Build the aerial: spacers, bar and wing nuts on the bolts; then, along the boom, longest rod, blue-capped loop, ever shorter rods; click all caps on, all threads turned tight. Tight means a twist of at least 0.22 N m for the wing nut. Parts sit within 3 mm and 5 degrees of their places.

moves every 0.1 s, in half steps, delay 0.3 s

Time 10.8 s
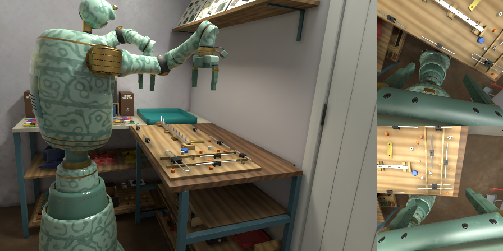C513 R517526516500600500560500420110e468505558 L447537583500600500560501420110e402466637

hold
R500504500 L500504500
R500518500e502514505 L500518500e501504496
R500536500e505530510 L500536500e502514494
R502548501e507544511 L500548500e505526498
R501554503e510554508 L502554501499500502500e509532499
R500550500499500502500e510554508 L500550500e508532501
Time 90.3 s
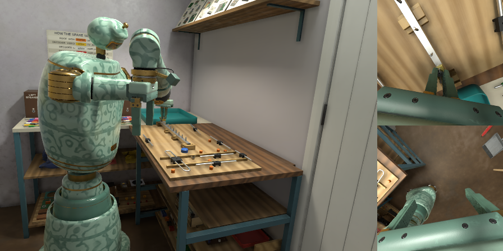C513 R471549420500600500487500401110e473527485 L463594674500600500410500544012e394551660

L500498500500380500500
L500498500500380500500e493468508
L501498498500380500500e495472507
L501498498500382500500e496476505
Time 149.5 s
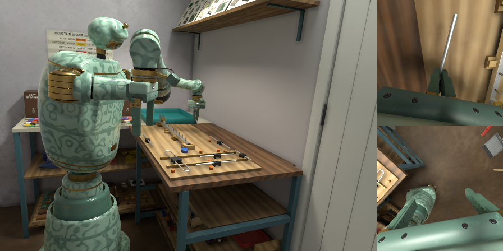C513 R471549420500600500487500401110e473527485 L516588659501600500400501495006e444526660

L417478505499550502500
L414484506499550502500e418516514
Re500500500 L412488507499550502500e417524509
L412496505499550502500
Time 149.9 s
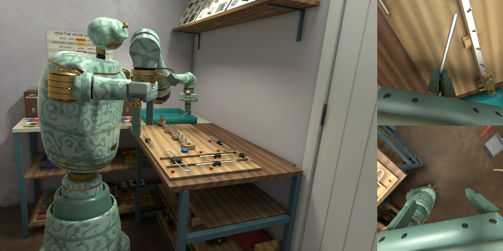C513 R471549420500600500487500401110e473527485 L500579660500600500405500532006e430526664

L413506503499550502500
L414522506499550502500
L421532506499550502500e421532489
Re500500500 L430540505499548502500e431540485
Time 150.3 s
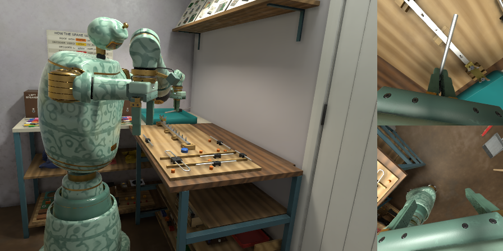C513 R471549420500600500487500401110e473527485 L484577661501600500420500560006e412530666

L439540503500542500500e439536481
L454534502500530500500e453532482
L467526502500520500500
L484514503
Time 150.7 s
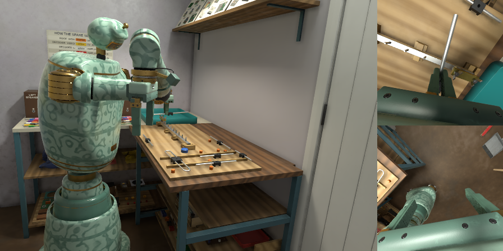C513 R471549420500600500487500401110e473527485 L466585662500600500451500587006e396537664

L494504500
hold
hold
hold
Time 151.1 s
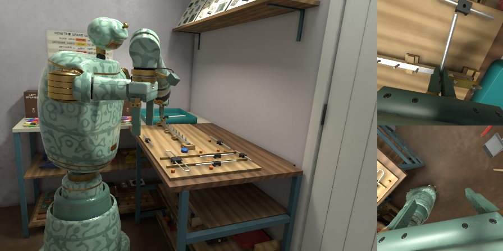C513 R471549420500600500487500401110e473527485 L460590662500600500462501593006e388542661

L500502500
L500508500500502500500
L500510500
L498508499
L498508499499500502500
L498510499
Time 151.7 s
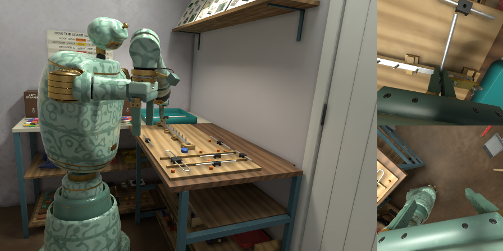C513 R471549420500600500487500401110e473527485 L460590662500600500463501593006e388542661

L500510500
L500508500
L498508499
L498510499
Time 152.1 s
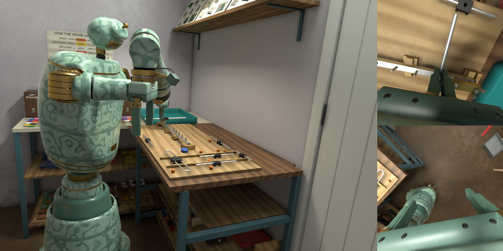C513 R471549420500600500487500401110e473527485 L460593662499600499463500593006e388543661

L501510498
L500508500
L500508500
L498510499
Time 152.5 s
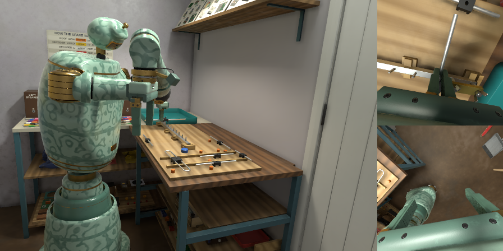C513 R471549420500600500487500401110e473527485 L460594662499600499463500593006e388543660

L498510499
L500508500e499510497
L500508500e501508498
L498510499e499508497
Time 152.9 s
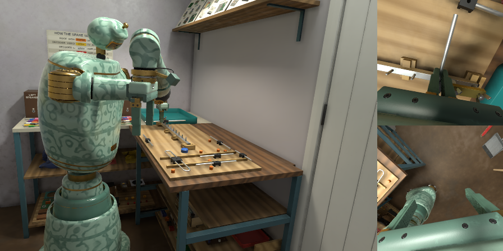C513 R471549420500600500487500401110e473527485 L460597662499600499463501593006e388544660

L498510499
L500508500
L500508500
L498508499
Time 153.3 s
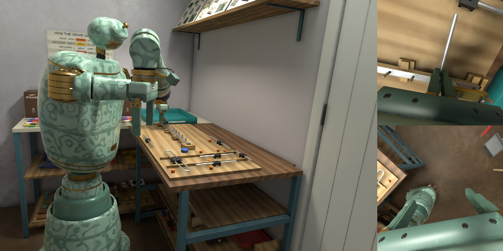C513 R471549420500600500487500401110e473527485 L460599662499600499463501593006e388546660

L498506499
hold
hold
hold
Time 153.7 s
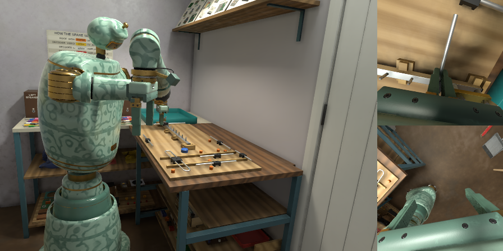C513 R471549420500600500487500401110e473527485 L460601662499600499463501593006e388547659

L500500500500500500510
hold
hold
hold
L498488499
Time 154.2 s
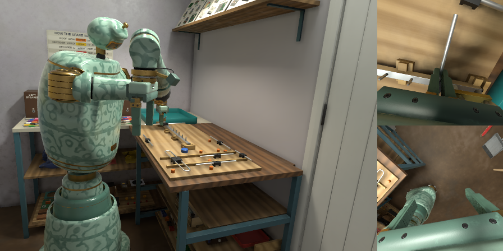C513 R471549420500600500487500401110e473527485 L460602662500600499463500593014e388547659

L498468499
L500444496500502500500e502476507
L504422491500506500500e509472510
L508426467499514502538
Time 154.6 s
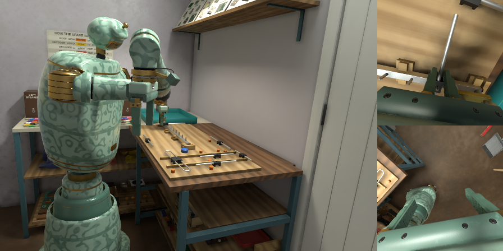C513 R471549420500600500487500401110e473527485 L460601662500600499463500593016e388546660

L516452429499524502500
L522476402500532500500e542476514
L524490391500534500500e554484514
L525496388500534500500e569480515
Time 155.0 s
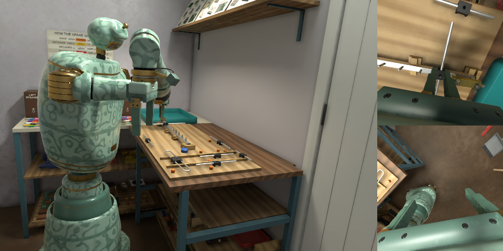C513 R471549420500600500487500401110e473527485 L461587659500600499468500595016e389540661

L525498388497534501500e583478512
L525496388497534501500e595476508
L525496388498534499500
L524498387498534499500
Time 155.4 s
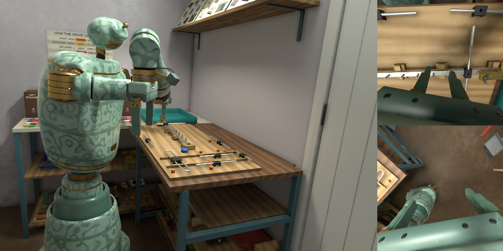C513 R471549420500600500487500401110e473527485 L466583637499600501492499600054e401535665

L524498387498534499500
L524496387498532499500
L524496387498534499500
L522496386498534499500e627458437
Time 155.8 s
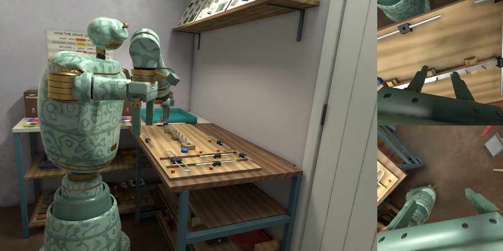C513 R471549420500600500487500401110e473527485 L472583613499600501517499598054e424528665

L522496386496534499500e616460426
L524496387496534499500
L522496386498534499500
L522496386498534499500
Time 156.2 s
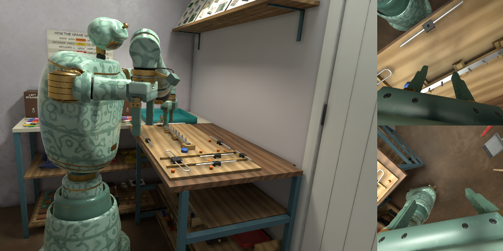C513 R471549420500600500487500401110e473527485 L477582589499600502541499591054e452519655

L521496388498532499500
L521502388498532499500
L519510387496534499500
L520522392496534499500
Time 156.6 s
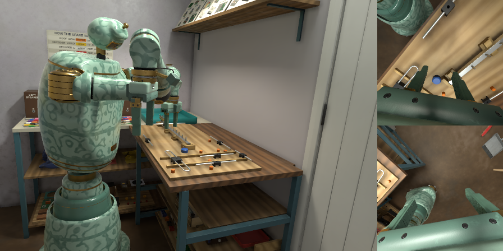C513 R471549420500600500487500401110e473527485 L482582565500600502563499578054e474514635

L517534398498532499500
L515544409498530499500
L514546424496526499500
L511540444496520499500
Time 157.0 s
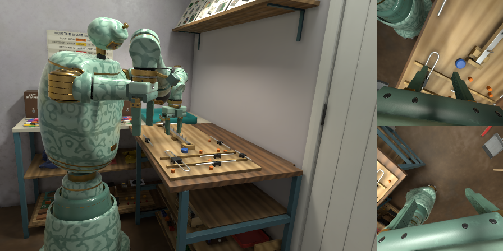C513 R471549420500600500487500401110e473527485 L487584541500600501580500560054e487516612

L509530460498514499500
L507518477499508497500
L502508490
hold
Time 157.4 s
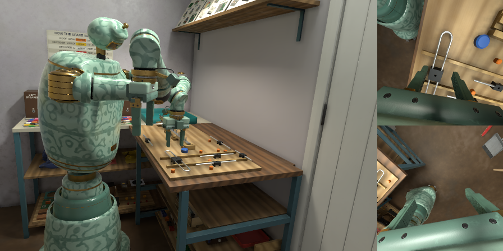C513 R471549420500600500487500401110e473527485 L490593525499600501590500543054e491525596

hold
hold
hold
L504508489
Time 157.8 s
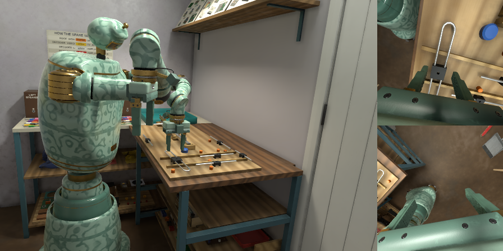C513 R471549420500600500487500401110e473527485 L491596522500600500592500540054e491527593

L506518479
L507530477
L505536481502498501500
L504532491
L500524496
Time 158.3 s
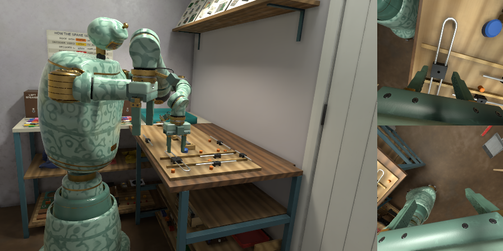C513 R471549420500600500487500401110e473527485 L491598520500600500592500540054e491529590

L498516499498500499500
L500508500
hold
hold
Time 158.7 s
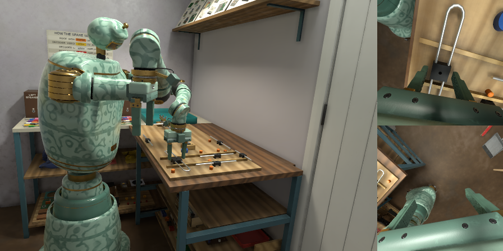C513 R471549420500600500487500401110e473527485 L492605517499600502591500541054e491534587

L497498501500500500460
L497498501500500500460
L500500500500500500460
hold
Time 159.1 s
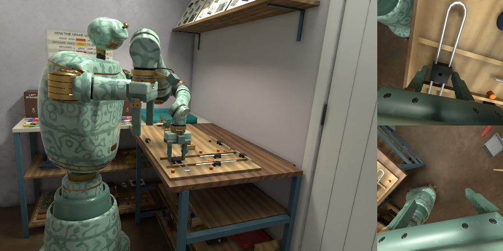C513 R471549420500600500487500401110e473527485 L493606517500600501591500541054e490535587

hold
hold
L497478501
L498456506500496500500e503462508
L495438524500486500500
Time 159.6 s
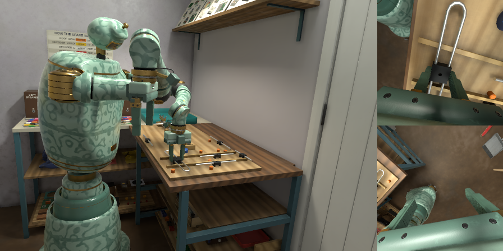C513 R471549420500600500487500401110e473527485 L493606517500600501591500541039e490535587

L490434548500474500500
L485446578500468500500
L483464601502466501500
L482476611501466503500
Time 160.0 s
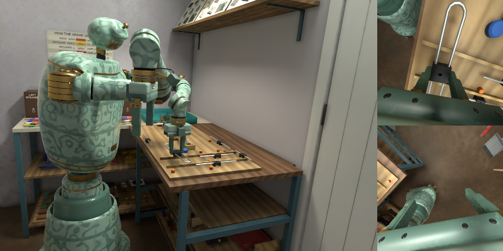C513 R471549420500600500487500401110e473527485 L492596521500600500588500548039e491528590

L482480611501466503500
L480480610502466501500
L479480612502466501500
L481480613502466501500
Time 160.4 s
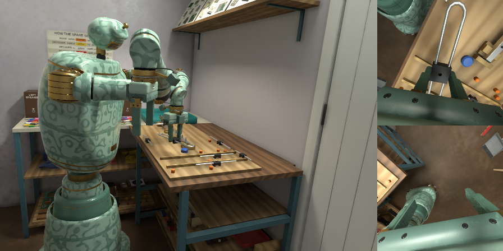C513 R471549420500600500487500401110e473527485 L488589542500600500573500568039e488519609

L481480613502466501500
L481480613502464501500
L481480613502464501500e405502588
L481482613504466501500e395508584
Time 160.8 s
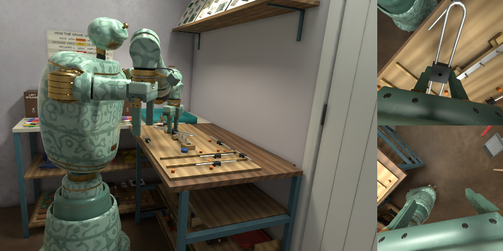C513 R471549420500600500487500401110e473527485 L484584565500600499554500584039e476516633

L480480610502466501500e389520571
L479480612502464501500
L481482613502464501500
L481482613502466501500
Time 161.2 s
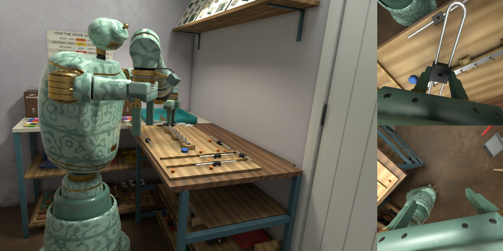C513 R471549420500600500487500401110e473527485 L480580589500600500530500595039e455517653

L481482613504466501500
L481490613503466503500
L481504613501466503500
L480522608502466501500e418540497
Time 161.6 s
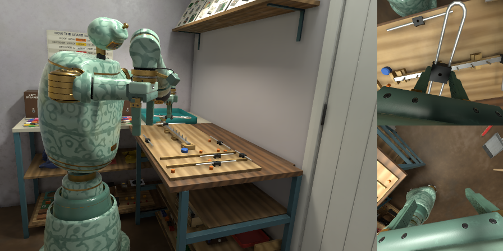C513 R471549420500600500487500401110e473527485 L476576613501600499505501600039e428526665

L481536600503466499500e431542491
L486544582502470501500e448534491
L488544566502476501500e463528490
L490538548502482501500
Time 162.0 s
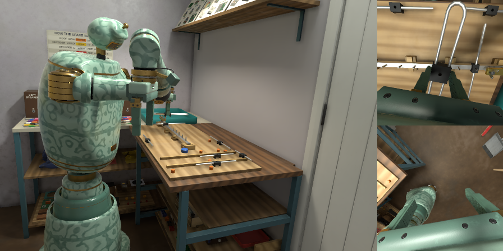C513 R471549420500600500487500401110e473527485 L472579636500600499480501598039e408535666

L494528534503488499500
L495514518
hold
hold
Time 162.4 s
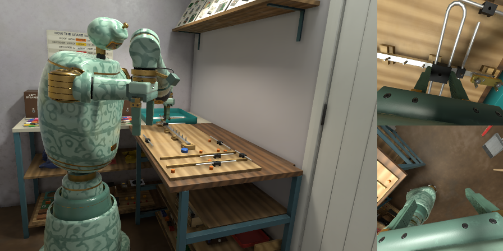C513 R471549420500600500487500401110e473527485 L469587648500600499464501593039e400541664

L500500500
L502504501
L504506501
L506506502
L506506502
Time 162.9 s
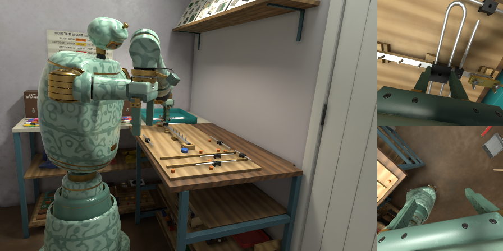C513 R471549420500600500487500401110e473527485 L469589650500600500463500593039e399542663

L506506502
L506506502499500502500
L504506501
L504508501
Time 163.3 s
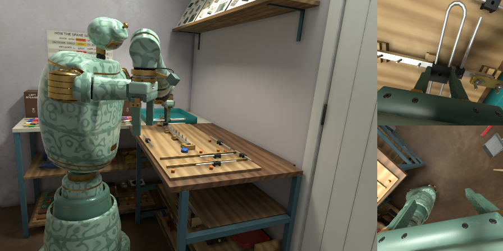C513 R471549420500600500487500401110e473527485 L470590650500600500463500593039e400542663

L506508502
L506506502
L503508503
L499508502
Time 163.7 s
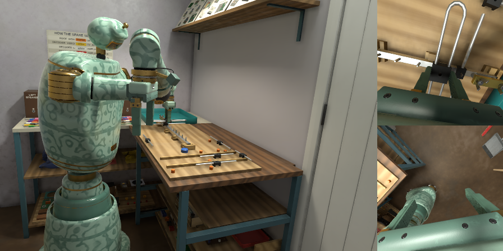C513 R471549420500600500487500401110e473527485 L472592651499600500463500593039e401542664

L500508500
L501508498
L500510500
L498510499e499510497
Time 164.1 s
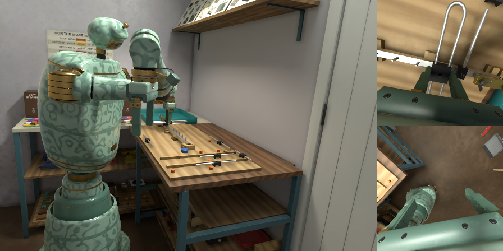C513 R471549420500600500487500401110e473527485 L472594651499600500463500593039e402542664

L498508499
L498508499
L500508500
L500510500
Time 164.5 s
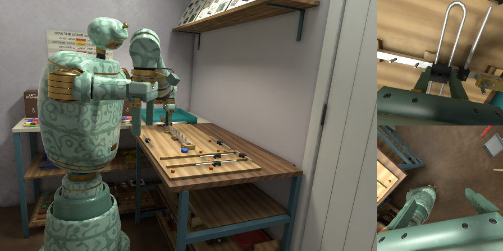C513 R471549420500600500487500401110e473527485 L473596651499600500463500593039e402543664

L498510499
L498508499
L500508500
L500508500
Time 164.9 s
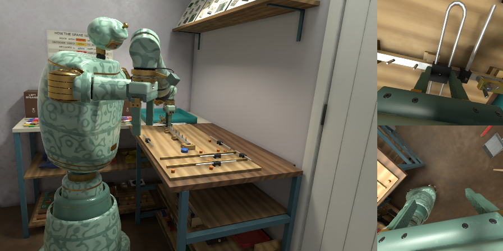C513 R471549420500600500487500401110e473527485 L473598651499600500463500593039e402544663

hold
hold
L497500501500500500510
hold
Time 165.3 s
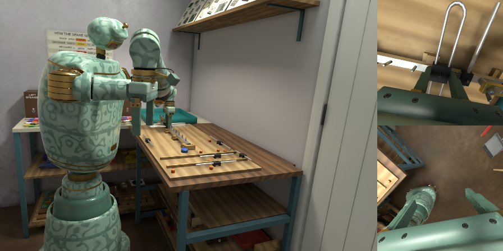C513 R471549420500600500487500401110e473527485 L473601651499600500463500593039e402544663

hold
L500500500
L500496500
L501482498
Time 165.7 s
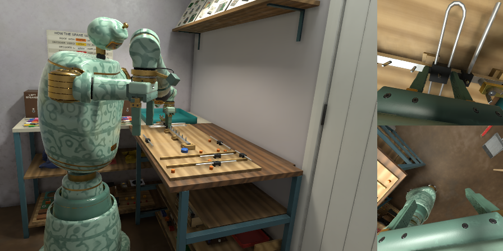C513 R471549420500600500487500401110e473527485 L472601651499600500463500593049e401544663

L500464494500500500508e504496501
L505454474500494500500
L511452449500488500500
L518464424500486500500
